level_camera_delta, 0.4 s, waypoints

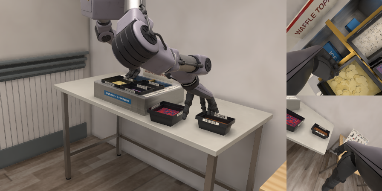R 216 413 1049, 0 100 0, 82 0 58, 96, tips 15 -12 123, 26 105 124, 5 106 125, -16 106 122, -40 102 103. L -71 503 1872, -52 72 -45, -50 -69 -52, 3, tips 14 -36 125, 21 -53 125, 5 -56 126, -11 -50 122, -29 -51 110. Base. Camera 1427, 1 31 95, 100 -4 0

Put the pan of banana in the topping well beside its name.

R500499501t500500500i500500500r500500500 L500496500499500501501t500501500i500499500m500499500r500499500l500500500 B500500500
